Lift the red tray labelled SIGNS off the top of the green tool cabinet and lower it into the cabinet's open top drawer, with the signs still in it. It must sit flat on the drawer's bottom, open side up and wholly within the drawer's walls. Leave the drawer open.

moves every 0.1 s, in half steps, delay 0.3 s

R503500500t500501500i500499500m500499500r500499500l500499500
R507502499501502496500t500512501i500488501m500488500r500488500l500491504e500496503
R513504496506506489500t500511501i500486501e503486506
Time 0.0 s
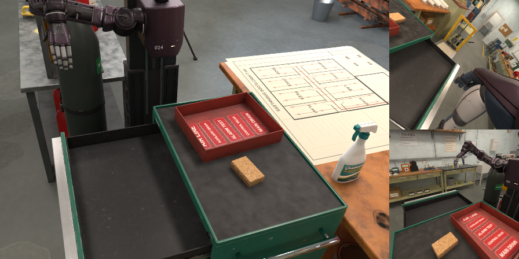C539 R409658527500600500535500406081t513490603i518589604m503590605r489590602l476588586e370642601

R521508493512514476500t500514500i500487500m500488500r500489500l500492504e501498496
R531512488518520464500t500512500i500489500m500488500r500489500l501487503e500516483
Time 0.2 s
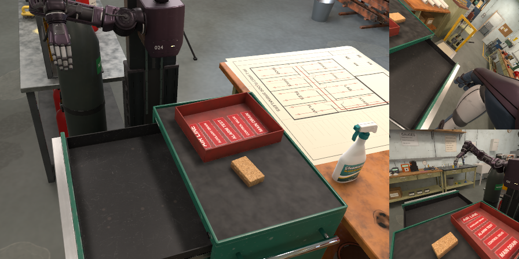C539 R409658527501600500534500406080t513493604i518585605m503586605r489586602l476585587e370642601

R544518484526528450500t500513500i500488500m500488500r500488500l501489502
R556522480538536439500t500506500i500495500m500489500r500489500
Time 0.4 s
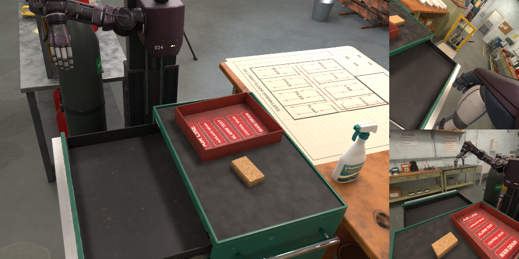C539 R411659527508600504531501405062t513502604i518575605m503578605r489578602l476579590e370641601

R565522477547542432500t500505500i500495500m500495500r500495500l500496500
R570520474557544430500t500499500i500499500m500500499r500497500l500497500
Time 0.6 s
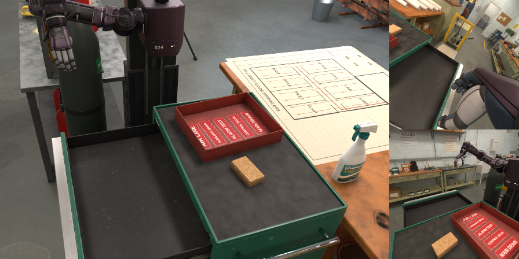C539 R416660526525596510523505403047t513510604i518568605m503570605r490570602l477570592e370644598

R572518472564544431500t501512498i500492499m500498499
R570516471570542434500t500501500i500499500m500499500e522596426
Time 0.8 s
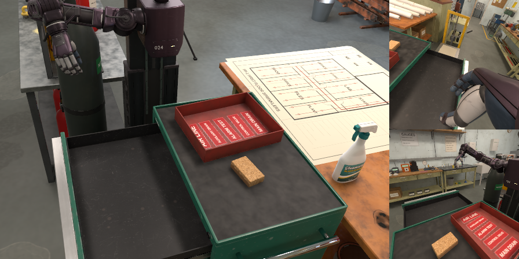C539 R422662524548585520511516402040t513513604i518565605m503564605r490565602l477568592e371647594

R572516469576540440500t501513498i500493499m500495500
R575516469581536445500t499497501i500503501m500500501e532560442
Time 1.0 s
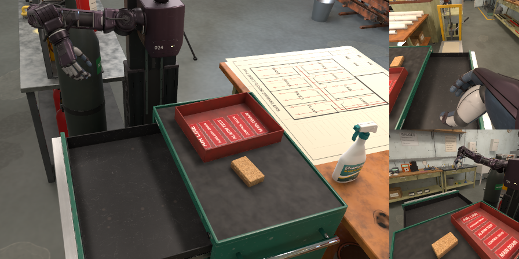C539 R430663521570566528503536407037t513515604i518563605m503565605r490564602l477566592e372654587

R579518471586534452500i500503500e529522453
R576516474589532458500e529518459
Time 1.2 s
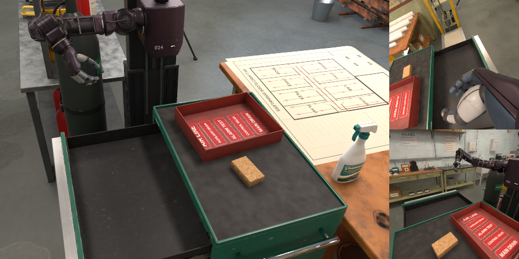C539 R437664518586541530501558419030t513519604i518560605m503563605r490564602l477566592e375665580

R578520475593530465500t500497500e535524456
R580524475596526471500e540526453
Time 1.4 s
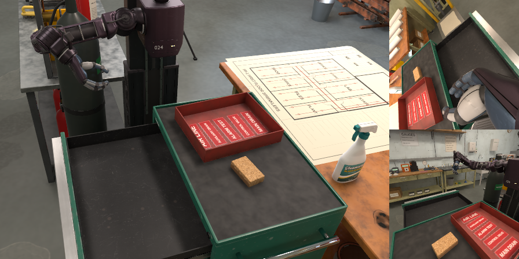C539 R445665515594517529505579439032t513518604i518562605m503563605r490564602l477566592e378667575

R586526478599522476500e548530451
R589528483600518483500e552532453
